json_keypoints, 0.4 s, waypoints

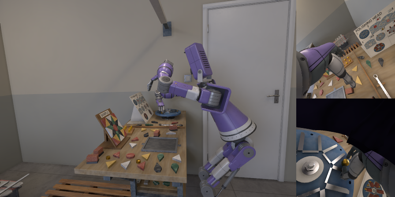R 477 -354 72, 0 1 -100, -38 93 1, 18, tips 17 24 106, 17 70 107, 6 44 74, -10 40 66. L 479 -79 343, 0 0 -100, -100 0 0, 96, tips 15 12 123, 21 -106 124, 4 -106 125, -13 -107 122. Base. Camera 228 1347 480, 22 -96 -15, -98 -21 -5
{"right": {"points": [476.8, -355.4, 192.2, 484.6, -371.6, 72.0, 470.2, -336.4, 72.4], "thumb": [16.6, 23.7, 106.3], "index": [16.9, 69.8, 107.3], "middle": [6.0, 43.6, 74.2], "ring": [-10.0, 39.8, 65.6]}, "left": {"points": [478.6, -78.6, 462.7, 420.7, -78.7, 342.7, 536.7, -78.7, 342.8], "thumb": [15.1, 12.0, 123.1], "index": [21.1, -105.7, 124.2], "middle": [4.0, -106.3, 125.3], "ring": [-12.5, -106.9, 121.6]}, "base": [0.0, 0.0, 0.000]}

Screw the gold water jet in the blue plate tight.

{"right": {"points": [476.2, -353.6, 192.2, 487.9, -368.9, 72.2, 465.4, -338.2, 72.2], "thumb": [16.5, 23.3, 106.1], "index": [16.7, 69.6, 107.2], "middle": [6.0, 43.7, 74.3], "ring": [-10.0, 39.8, 65.7]}, "left": {"points": [478.5, -78.6, 462.7, 420.6, -78.7, 342.7, 536.6, -78.7, 342.8]}, "base": [0.1, 0.1, 0.000]}
